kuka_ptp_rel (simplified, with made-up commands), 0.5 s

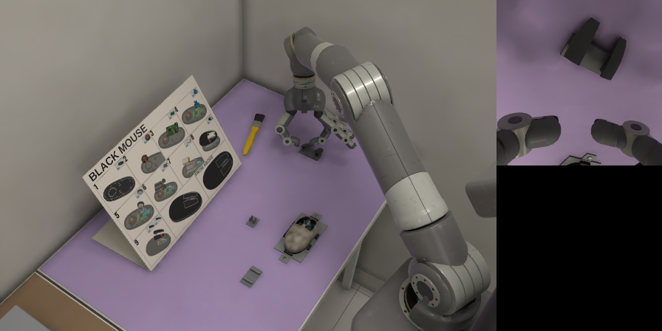R joints 12 50 -21 71 -13 100 76, 596 -229 72, -29 19 -94, -76 -64 10, 25, tips 0 -28 158, 30 125 157, 0 21 160, -30 125 157. Torso joints 675. Base. Camera -78 694 1220, 47 -48 -74, -72 -70 0

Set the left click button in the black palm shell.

PTP_REL {A1 2.31, A2 11.34, A3 -4.85, A4 -16.22, A5 -0.54, A6 12.40, A7 15.00}
GRIP(16.6)
SET_thumb({thumb_x 0.0, thumb_y 3.9, thumb_z -1.1})
SET_index({index_x 0.0, index_y -1.0, index_z 0.4})
SET_middle({middle_x 0.0, middle_y -3.8, middle_z -1.8})
SET_ring({ring_x 0.0, ring_y -1.1, ring_z 1.1})
